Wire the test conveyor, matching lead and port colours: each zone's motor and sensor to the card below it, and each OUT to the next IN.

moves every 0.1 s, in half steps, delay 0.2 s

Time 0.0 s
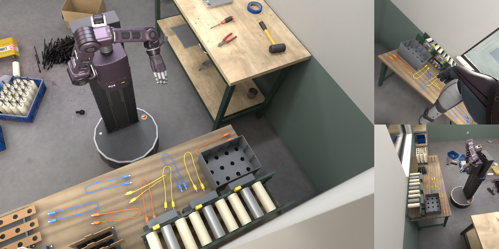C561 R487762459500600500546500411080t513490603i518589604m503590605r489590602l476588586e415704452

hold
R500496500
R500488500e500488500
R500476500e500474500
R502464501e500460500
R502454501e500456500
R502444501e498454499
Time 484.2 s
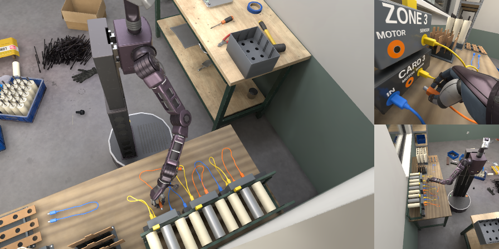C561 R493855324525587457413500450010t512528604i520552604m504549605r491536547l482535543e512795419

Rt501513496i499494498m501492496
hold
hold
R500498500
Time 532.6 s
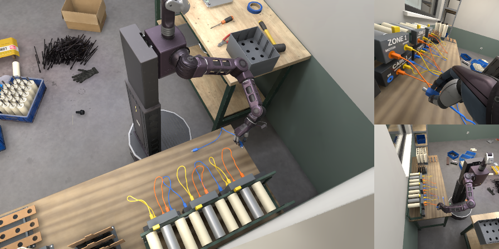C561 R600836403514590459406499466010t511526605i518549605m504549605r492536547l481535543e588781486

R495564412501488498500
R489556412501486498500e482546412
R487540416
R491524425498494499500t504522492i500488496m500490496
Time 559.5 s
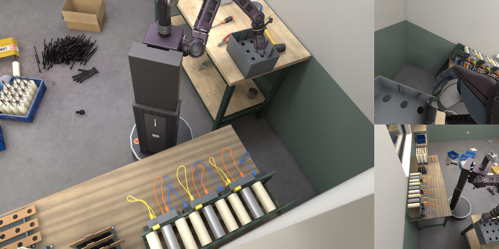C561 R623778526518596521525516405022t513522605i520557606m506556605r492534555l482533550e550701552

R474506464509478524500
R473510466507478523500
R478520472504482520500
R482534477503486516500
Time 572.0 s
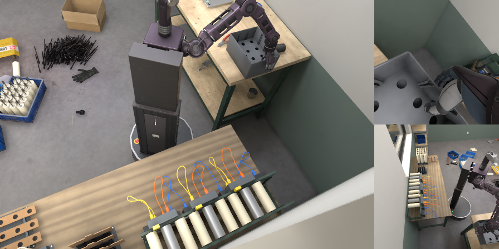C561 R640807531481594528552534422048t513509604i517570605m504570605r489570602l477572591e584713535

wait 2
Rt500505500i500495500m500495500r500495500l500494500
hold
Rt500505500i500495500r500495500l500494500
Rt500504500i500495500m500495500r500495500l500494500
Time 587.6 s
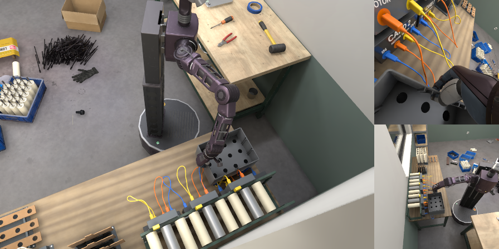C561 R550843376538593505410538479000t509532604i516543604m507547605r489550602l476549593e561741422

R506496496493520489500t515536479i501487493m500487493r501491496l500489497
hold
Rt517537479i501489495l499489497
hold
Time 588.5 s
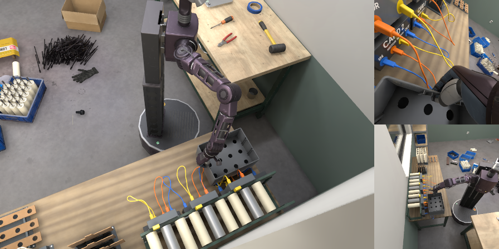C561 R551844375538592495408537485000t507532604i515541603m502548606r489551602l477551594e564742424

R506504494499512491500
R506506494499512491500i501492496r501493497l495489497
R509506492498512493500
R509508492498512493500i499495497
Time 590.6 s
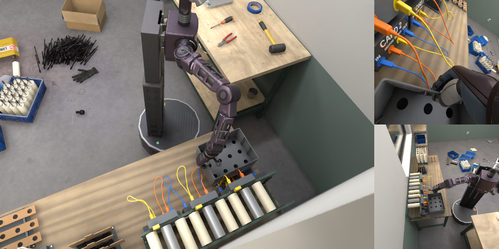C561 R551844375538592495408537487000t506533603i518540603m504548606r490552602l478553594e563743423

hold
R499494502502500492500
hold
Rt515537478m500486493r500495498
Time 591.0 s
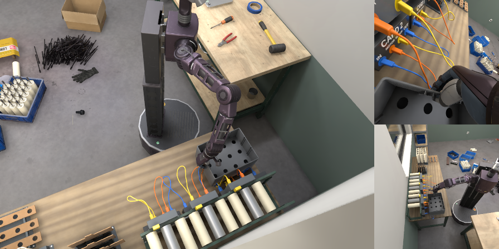C561 R551844375538592495408537486000t506533603i518540603m504548606r490552602l478552594e563743423

hold
R500500500499504502500t511529485i498489494m499489495r500496499l500495499
Rt503511496i499496498m498497498r500499500l499498500
R500498500t499499500i500501500m499502500r500501500l500501500
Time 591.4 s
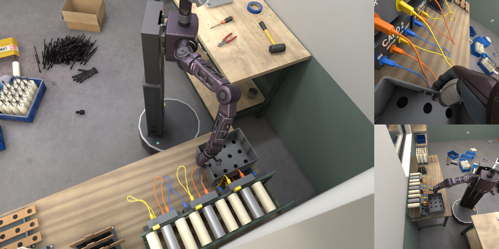C561 R551844375538592495408537485000t507533603i518540603m506547605r490552601l478552594e563742423

R499500497504502495500t500497500i500504500m500504500r500504500l500504500
Rt501495500i500505500m500506500r500506500
Rt505483500i501520501m500516500r500515501l500516497
Rt507482500i500519502m499513500r500512501l499512498
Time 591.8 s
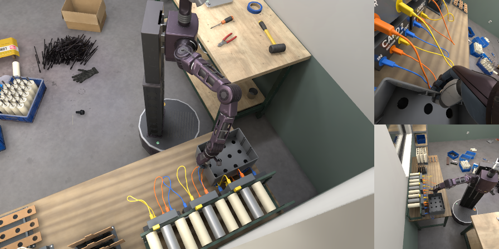C561 R551844375537593495408536486004t505529603i518543603m505550605r490554601l479555594e564743424

Rt508484500i500515502r500505500l499507499
Rt504495501i499506501l498502500
R499498504t501501501i499503501l499500500
hold
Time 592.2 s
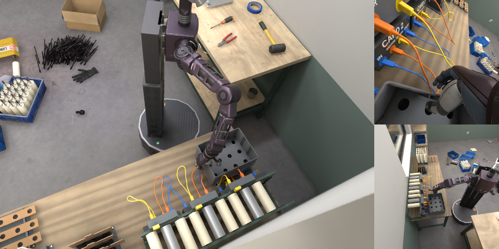C561 R551845375538592495408537486039t513511604i518562605m504564605r490566602l478567592e563743424

Rt499503500
Rt500502500
Rt500501500
Rl500499500
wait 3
R499498502500502500500
R497498503501506503500
R497498503501508503500
hold
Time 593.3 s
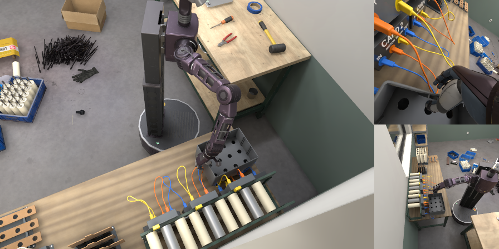C561 R551845375538592495408537487037t512514605i518564606m504564605r490564602l477566592e563743424

hold
R501486498
R504472495
R503454497
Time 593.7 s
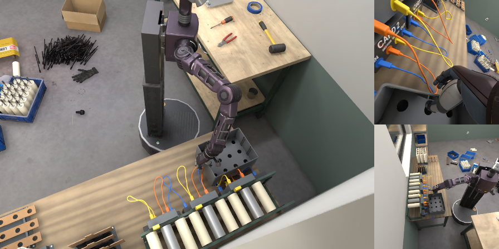C561 R550844375537593494407536490037t512514605i518564606m504564605r490564602l477566592e564744424

R502440501
R499424510497498503500
R498420520494496506500
R493432540486494510500
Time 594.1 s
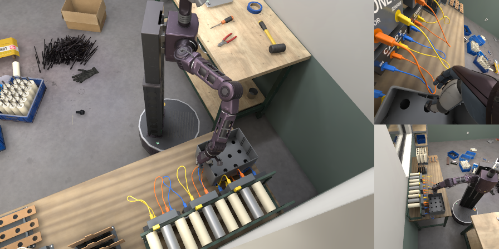C561 R551836374537593494407536490037t512514605i518564606m504564605r490564602l477566592e565737426

R490450556480490515500
R489464566478488516500
R489468566478488516500
R490474558479490514500
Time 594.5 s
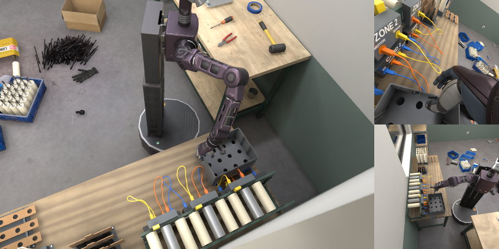C561 R550823381531594488406529483037t512514605i518564606m504564605r490564602l477566592e570725436

R490478549482490511500
R492484537487492508500
R495488528490494505500
R497492516
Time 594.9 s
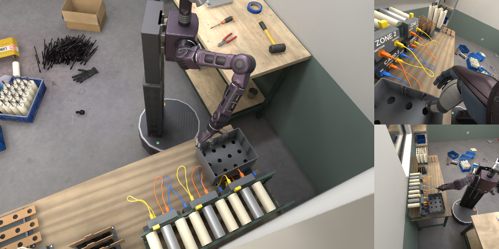C561 R547817393523594475405515471037t512514605i518564606m504564605r490564602l477566592e578721452

R498496508
hold
hold
hold
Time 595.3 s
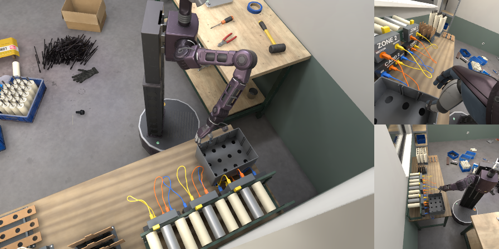C561 R547815396522594472406512469037t512514605i518564606m504564605r490564602l477566592e579720454

hold
hold
hold
hold
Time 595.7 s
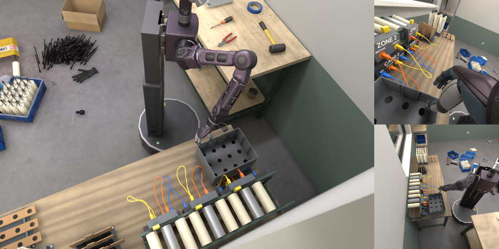C561 R547815396522594472406512469037t512514605i518564606m504564605r490564602l477566592e579720454

hold
hold
hold
hold
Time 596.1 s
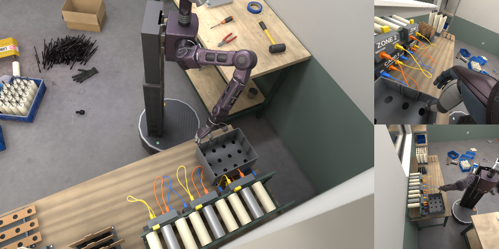C561 R547815396522594472406512469037t512514605i518564606m504564605r490564602l477566592e579720454

done
